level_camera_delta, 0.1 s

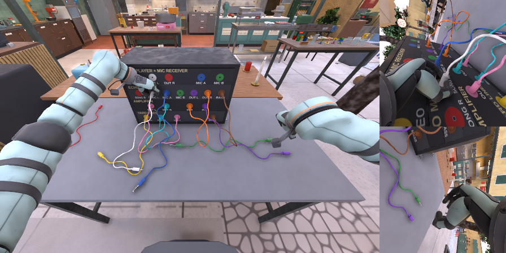R 334 323 299, 53 85 7, -3 -6 100, 14, tips 14 21 91, 14 58 91, 5 37 62. L -176 320 525, 4 90 44, -100 5 -1, 6, tips 19 -27 90, 16 -52 93, 5 -38 52. Base. Head 0 35. Camera 520, 0 71 70, 100 0 0

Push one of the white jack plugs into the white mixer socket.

R500500500500500500501t500500500i500499500m500500500 L500500500500500500510t497508501i498492499m500501505 B500500500 E499500
